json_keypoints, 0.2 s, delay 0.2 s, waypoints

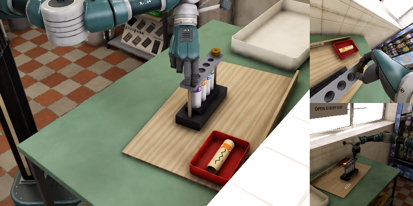R 604 -383 178, -1 0 -100, -8 -100 0, 24, tips 16 27 124, 24 65 125, 6 67 125, -10 43 56, -22 42 51. Base. Camera 530 -1219 748, -3 79 -61, 100 -1 -5
{"arm": {"points": [605.9, -382.5, 298.4, 606.1, -361.0, 178.3, 602.5, -404.5, 178.5], "thumb": [15.6, 27.1, 124.5], "index": [23.7, 65.0, 125.1], "middle": [6.2, 66.5, 125.4], "ring": [-9.9, 42.9, 55.8], "little": [-21.8, 41.6, 50.8]}, "base": [0.0, 0.0, 0.000]}

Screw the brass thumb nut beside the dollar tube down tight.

{"arm": {"points": [602.5, -384.1, 297.1, 585.2, -364.3, 177.3, 616.4, -404.7, 177.0], "thumb": [16.1, 23.2, 124.4], "index": [23.8, 68.3, 125.1], "middle": [6.2, 70.2, 125.3], "ring": [-10.3, 42.6, 55.9], "little": [-21.3, 41.4, 50.9]}, "base": [-0.3, 0.1, 0.000]}
